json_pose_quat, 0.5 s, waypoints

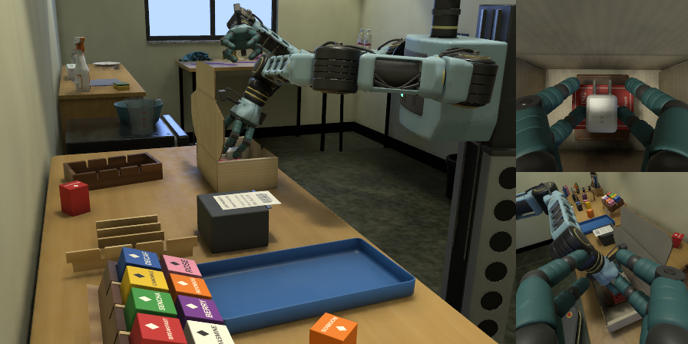R 544 -140 1112, -3 95 -31, 99 -2 -14, 29, tips 19 -23 131, 19 23 131, -19 23 131, -19 -23 131. L 577 4 882, 47 15 -87, 31 -95 0, 48, tips 19 32 131, 19 -32 131, -19 -25 130, -19 25 130. Base. Camera 518 1327 1234, -1 -95 -30, -100 1 1
{"right": {"position": [0.544, -0.140, 1.112], "rotation": [0.449, -0.604, -0.538, -0.379], "gripper": 0.029, "thumb": [0.019, -0.023, 0.131], "index": [0.019, 0.023, 0.131], "middle": [-0.019, 0.023, 0.131], "ring": [-0.019, -0.023, 0.131]}, "left": {"position": [0.577, 0.004, 0.882], "rotation": [0.040, -0.955, -0.150, -0.253], "gripper": 0.048, "thumb": [0.019, 0.032, 0.131], "index": [0.019, -0.032, 0.131], "middle": [-0.019, -0.025, 0.130], "ring": [-0.019, 0.025, 0.130]}, "base": [0.000, 0.000, 0.000]}

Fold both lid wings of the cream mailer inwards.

{"right": {"position": [0.543, -0.140, 1.112], "gripper": 0.030, "thumb": [0.019, -0.023, 0.130]}, "left": {"position": [0.531, 0.075, 0.950], "rotation": [0.041, -0.955, -0.150, -0.253], "middle": [-0.019, -0.031, 0.131], "ring": [-0.019, 0.032, 0.132]}}
